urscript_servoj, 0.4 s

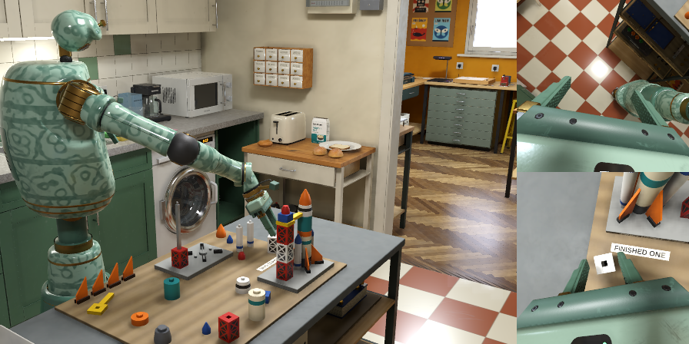R joints 66 34 -93 63 63 -69 -74, 596 -348 89, 39 -32 -86, -63 -78 0, 52. L joints -53 48 58 132 109 -88 0, 264 443 271, 43 -25 -87, -51 -86 0, 110. Torso joints 462. Base. Camera -161 -1854 759, 41 87 -27, 91 -42 0
servoj([1.1538, 0.5946, -1.6290, 1.0914, 1.0927, -1.1967, -1.2840]) # right
rq_move(134) # right
servoj([-0.9299, 0.8461, 1.0188, 2.3074, 1.9038, -1.5386, -0.0024]) # left
rq_move(0) # left
set_torso([0.462])
set_base([0.000, 0.000, 0.0000])

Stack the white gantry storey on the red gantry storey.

servoj([1.1041, 0.5341, -1.6343, 0.9708, 1.0503, -1.1062, -1.3199]) # right
set_base([0.000, 0.000, 0.0002])
